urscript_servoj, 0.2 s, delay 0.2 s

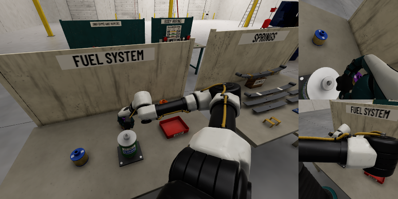R joints -22 87 129 48 -45 40, 410 -355 293, 0 -3 -100, 97 22 -1, 38, tips 14 19 124, 23 72 125, 6 71 125, -10 43 56, -22 41 51. Torso joints 448. Base. Camera 43 -75 806, 48 -64 -60, -80 -60 0
servoj([-0.3872, 1.5218, 2.2504, 0.8457, -0.7842, 0.7020])
rq_move(155)
set_thumb([0.014, 0.019, 0.124])
set_index([0.023, 0.072, 0.125])
set_middle([0.006, 0.071, 0.125])
set_ring([-0.010, 0.043, 0.056])
set_little([-0.022, 0.041, 0.051])
set_torso([0.448])
set_base([0.000, 0.000, 0.0000])

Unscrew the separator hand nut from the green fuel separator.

servoj([-0.2979, 1.4564, 2.0203, 1.0510, -0.8447, 0.2706])
rq_move(195)
set_thumb([0.017, 0.048, 0.116])
set_index([0.022, 0.054, 0.121])
set_middle([0.005, 0.056, 0.119])
set_ring([-0.011, 0.043, 0.056])
set_little([-0.021, 0.041, 0.051])
set_torso([0.449])
set_base([0.000, 0.000, 0.0002])
